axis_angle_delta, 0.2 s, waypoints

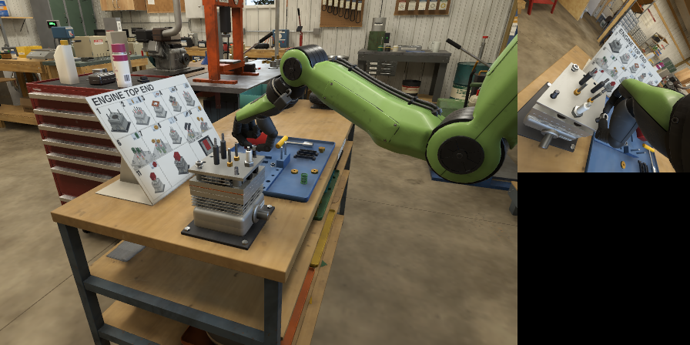R 591 -189 986, 9 -18 -98, 99 16 6, 4, tips 17 32 107, 18 58 108, 7 44 67, -10 41 60. Base. Camera 160 331 1240, 57 -71 -42, -78 -63 -1

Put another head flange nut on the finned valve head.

position: 0.1 -0.1 -0.3; rotation: -0.34 0.94 0.00 0.5; gripper: 0.1; thumb: 0.0 0.1 -0.1; index: 0.1 -0.4 -0.1; middle: 0.0 0.0 0.0; ring: 0.0 0.0 0.0
base: 0.0 0.0 0.0
